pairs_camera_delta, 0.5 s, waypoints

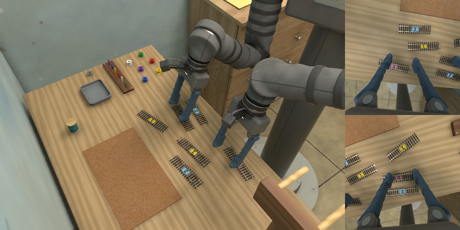R 22 -22 926, -27 71 65, -41 -70 59, 62. L 150 101 802, -26 73 63, -51 -66 56, 62. Camera 732, -1 -64 -77

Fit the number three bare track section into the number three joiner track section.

R: position x=+0 y=+0 z=+0 rotation rx=+0.2 ry=-0.1 rz=+0.0 | L: position x=+33 y=+15 z=+4 rotation rx=+0.2 ry=+2.6 rz=+2.5
